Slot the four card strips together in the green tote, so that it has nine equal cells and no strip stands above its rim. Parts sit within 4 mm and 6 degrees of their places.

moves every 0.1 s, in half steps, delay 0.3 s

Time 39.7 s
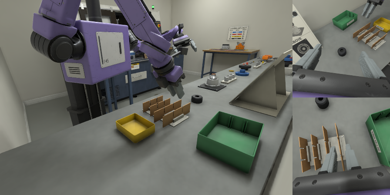C523 R531557379542584534564499423024e458443376 L559525463514550415404529502094e488521560

R501568503
R500556500
R499542497500500500500
R499524497
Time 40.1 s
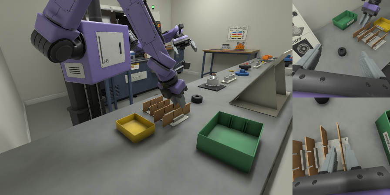C523 R534570384540585534565500424024e468450372 L559525464513550415404529502094e488521560

hold
hold
R500500500
hold
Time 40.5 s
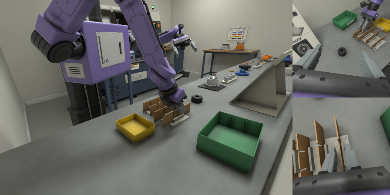C523 R534577384540585534565500424024e473456367 L559525463513550415404529502094e488521560

hold
R499498502
R497496503
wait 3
R500500500500500500476
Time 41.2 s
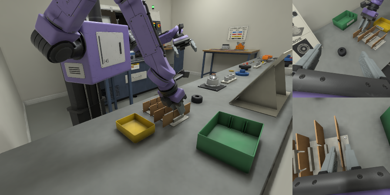C523 R534577384540585534565500424024e473456367 L559525463513550415404529502094e488521560

hold
hold
hold
R500496500
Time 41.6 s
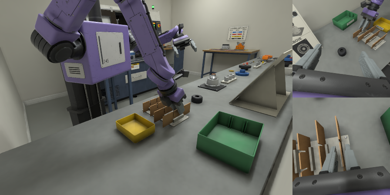C523 R534576384540585534565500424006e473455367 L559525463513550415404529502094e488521560

R498482499
R498460499
R500428500e459456543
R503402497
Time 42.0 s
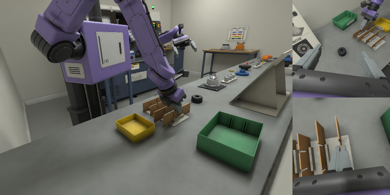C523 R534576384540585534565500424002e473455367 L559525463513550415404529502094e488521560

R515392482500498500500e446450544
R530400464499496502500e460468528
R554430439499494502500e496496505
R573462416499494502500e530524487
